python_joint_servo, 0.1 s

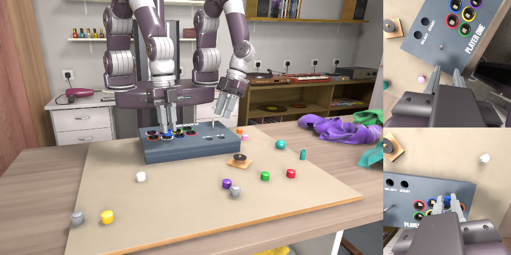R joints -17 16 27 96 0 33 -1, 461 -68 103, 14 4 -99, 31 -95 0, 19. L joints 8 -4 40 114 41 34 -113, 361 148 102, 9 -36 -93, -94 -34 3, 33. Torso joints 682. Base. Camera 1133 -192 353, -90 26 -34, 28 96 0
right.servo_j([-0.297, 0.271, 0.477, 1.674, -0.002, 0.569, -0.015])
right.gripper.move(0.019)
left.servo_j([0.139, -0.066, 0.690, 1.991, 0.715, 0.596, -1.972])
left.gripper.move(0.033)
torso.move(0.682)
base.move(0.000, 0.000, 0.000)

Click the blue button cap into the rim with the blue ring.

right.servo_j([-0.366, 0.250, 0.487, 1.701, -0.001, 0.559, 0.002])
right.gripper.move(0.000)
left.servo_j([0.241, -0.051, 0.722, 2.010, 0.691, 0.503, -1.935])
